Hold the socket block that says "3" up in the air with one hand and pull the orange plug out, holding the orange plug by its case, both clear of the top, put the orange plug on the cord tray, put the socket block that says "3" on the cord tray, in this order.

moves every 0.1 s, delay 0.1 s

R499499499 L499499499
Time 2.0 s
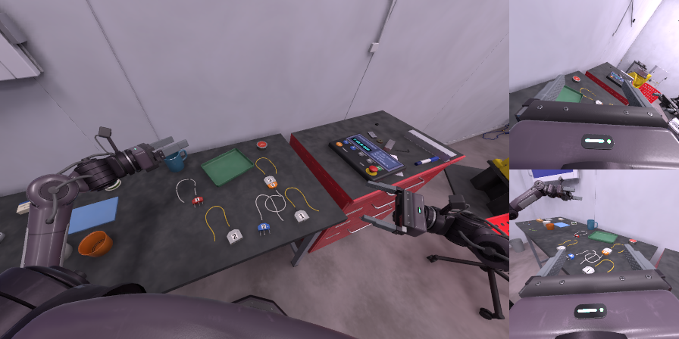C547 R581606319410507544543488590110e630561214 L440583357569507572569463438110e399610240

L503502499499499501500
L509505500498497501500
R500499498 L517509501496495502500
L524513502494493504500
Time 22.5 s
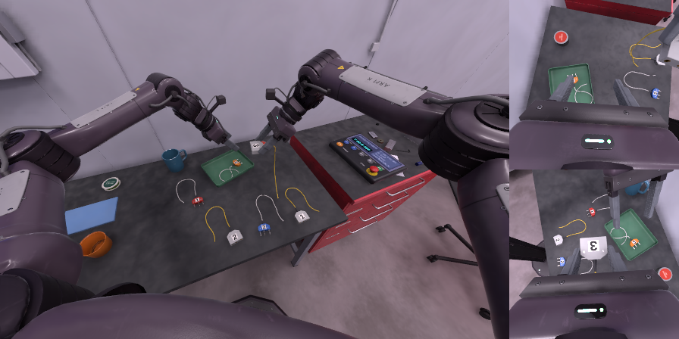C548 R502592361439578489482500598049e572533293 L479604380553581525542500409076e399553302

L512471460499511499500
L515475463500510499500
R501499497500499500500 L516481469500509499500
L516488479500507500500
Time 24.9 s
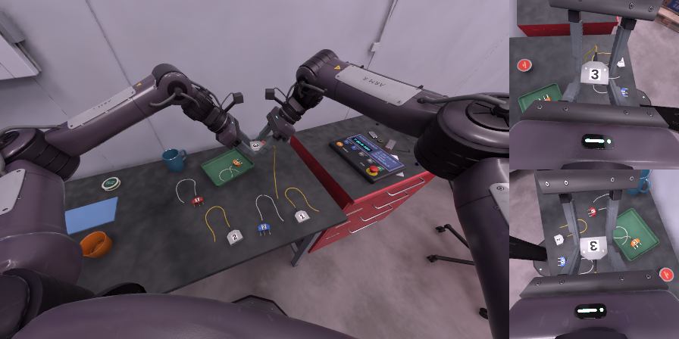C548 R502593361439578488481500598049e571533293 L498595360564576508517496402049e399553303

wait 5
R500499497501500500523
hold
hold
hold
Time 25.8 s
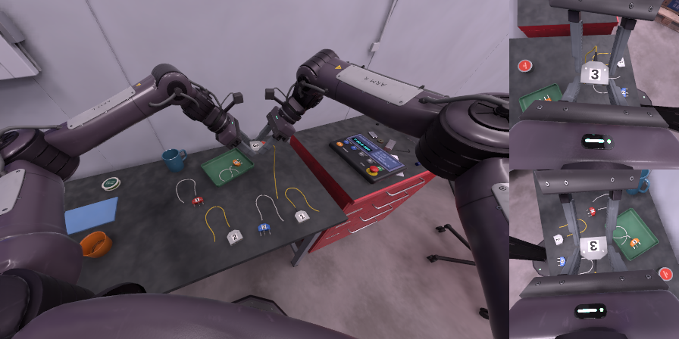C548 R502593361439579489482500598049e571533293 L498594360564576508517496402049e399553303

hold
R502500498
R502499498
R506495498 L500499498
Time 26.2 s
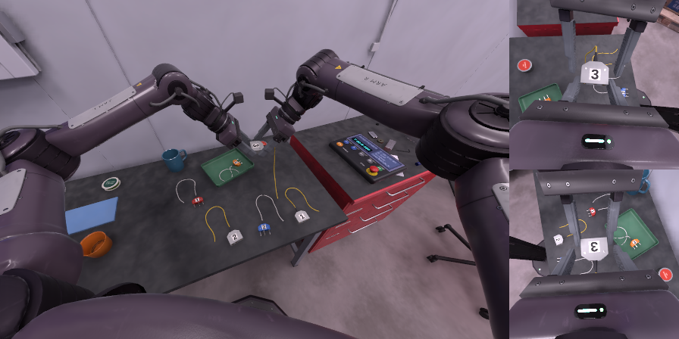C548 R502593361439578489481499598072e571533293 L498595360564576508518496402049e400553303

R511490499
R520487501 L495499502500499501500
R529487502 L489499507500497501500
R538490504 L481499513500495501500
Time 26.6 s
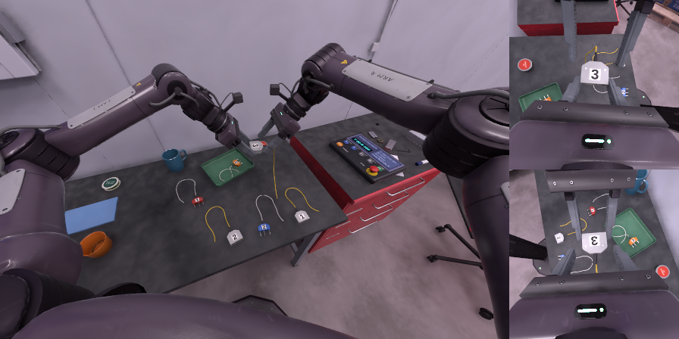C548 R505590361439578489481499598072e573531292 L497595360564576508518496402049e399553303

R543494505 L474500517500493501500
R542498505 L466500523500491501500
R538502504 L461500526501490501500
R530503503 L459501528501490501500
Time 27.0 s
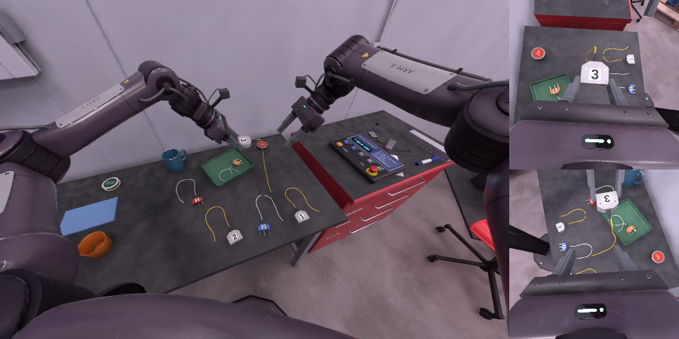C548 R524586365439578489482499598072e575527291 L485595369562577515528496404049e396553300

R522503501 L459503528500489501500
R512502499 L459507528500489502500
L460512527501489502500
R501500498 L465522523501489502500
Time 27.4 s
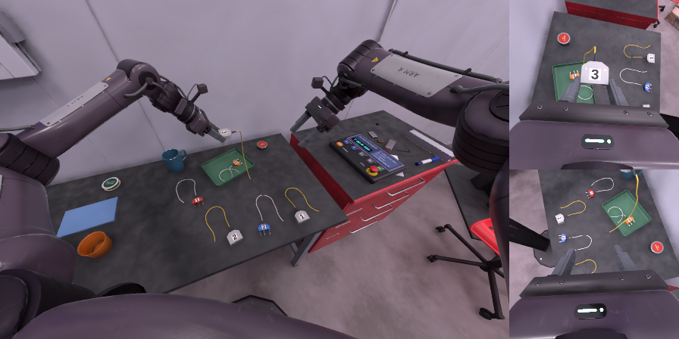C548 R534588367439578489481499598072e576527290 L466597382557578525544496410049e394552298

L471532519501489501500
L479540514501489501500
L487546509500489502500
L493548505500489502500e502514500
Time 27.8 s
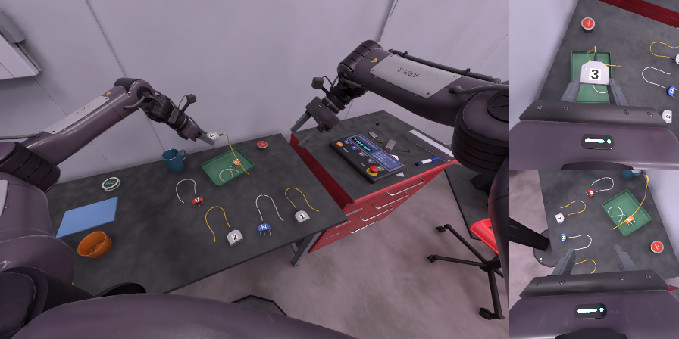C548 R534588367439579489481499598072e576527290 L453611391551579534558498418049e392556296

L497548502501490501500e502513501
L498548500501494501500e505516502
L500546499
L501542498
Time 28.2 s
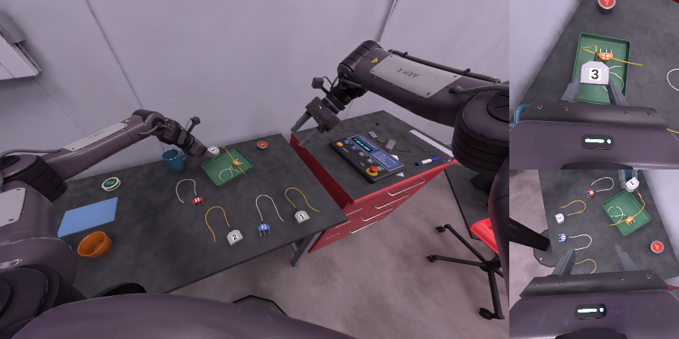C548 R534588367439578489481499598072e576527290 L450633393544580540568500427049e392562295

L501536498
L501530498
L501524498
L501517498
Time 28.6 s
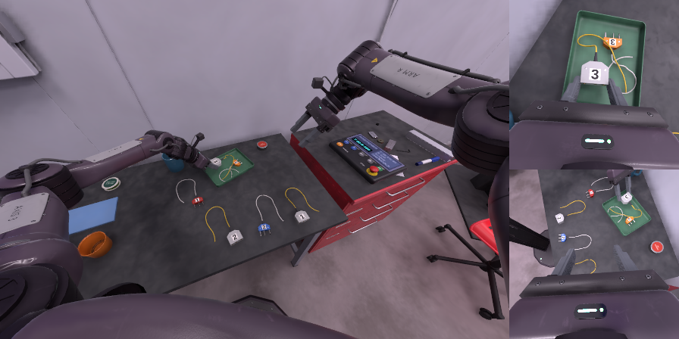C548 R534588367439579489481499598072e576527290 L450650393544580540568500427049e396569297

L500511498501499500500
L501506498
L501501499500500500518
hold
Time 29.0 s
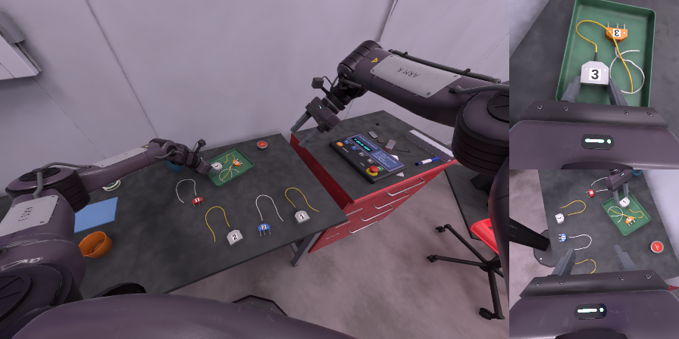C548 R534588367439578489481499598072e576527290 L450656393543580541569500428049e397571297

L500499499
hold
hold
hold
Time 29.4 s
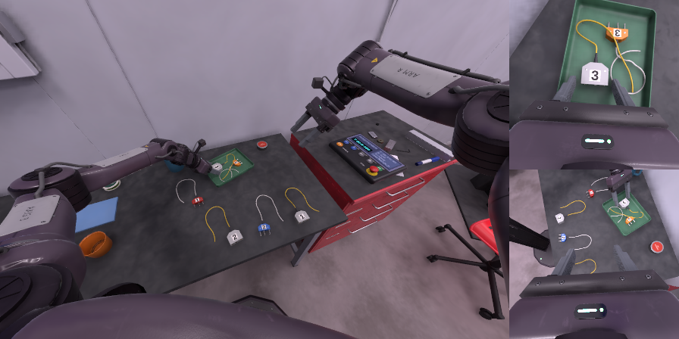C548 R534588367439578489481499598072e576527290 L450656393544580541569500427067e397572297

hold
hold
L501498498
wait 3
L499492498
L498484496
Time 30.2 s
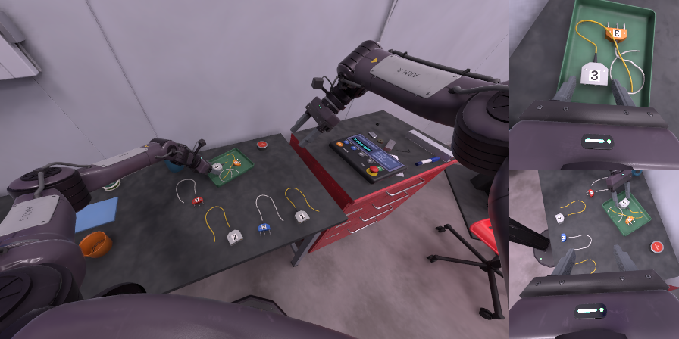C548 R534588367439578489481499598072e576527290 L450656393544580541569500427067e397571297

L497477495
L495471493
L492465490
L489462487
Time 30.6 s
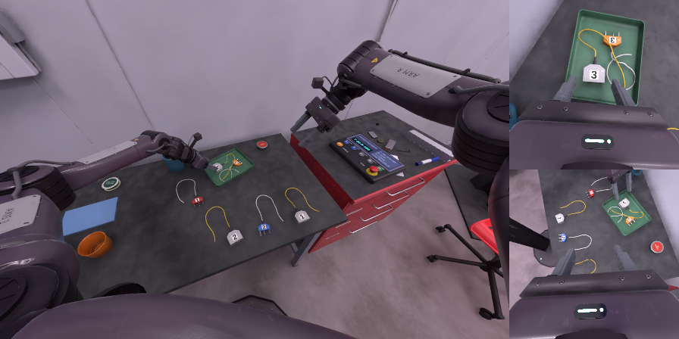C548 R534588367439578489481499598072e576527290 L447645391543580541569500428067e393567294

L486466484
L485472484
L487481486
L490488488
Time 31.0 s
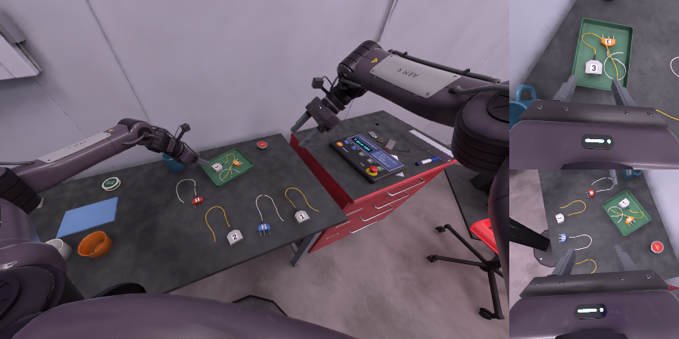C547 R534588367439578489481499598072e576527291 L441631385543580541569500428067e385561287

L495494493
L499497497
hold
hold
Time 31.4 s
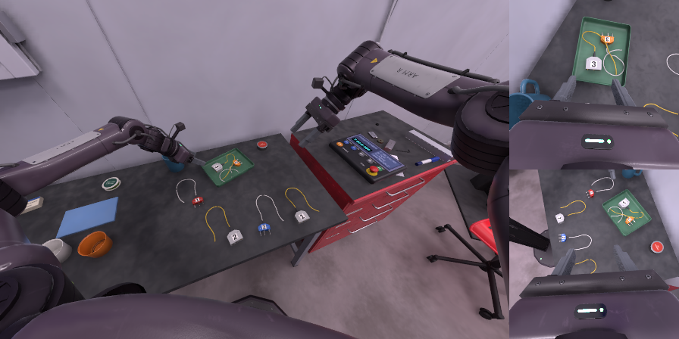C548 R534588367439578489481499598072e576527291 L439629383543580541569500427067e383560284

hold
hold
hold
hold
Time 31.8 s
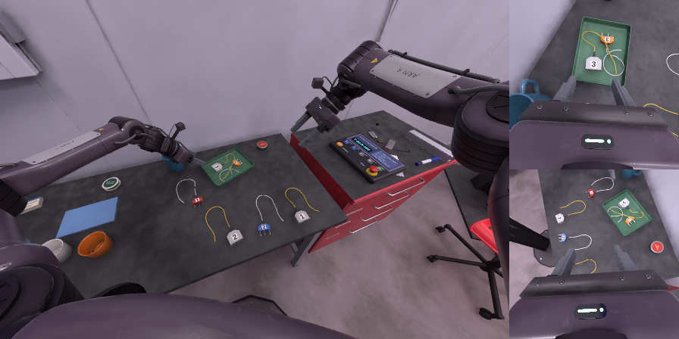C548 R534588367439578489481499598072e576527290 L439629383544580541569500427067e383560284

hold
hold
hold
hold
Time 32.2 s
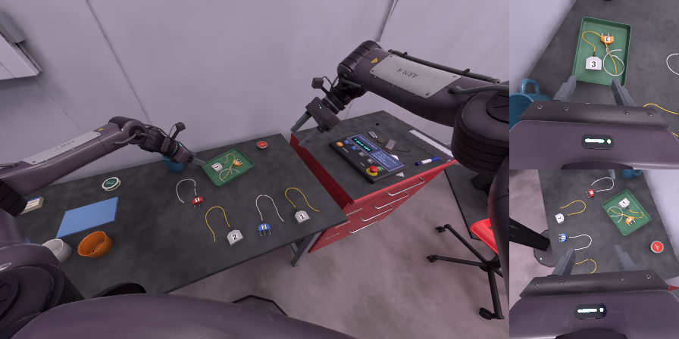C548 R534588367439578489481499598072e576527290 L439629383544580541569500427067e383560284

done
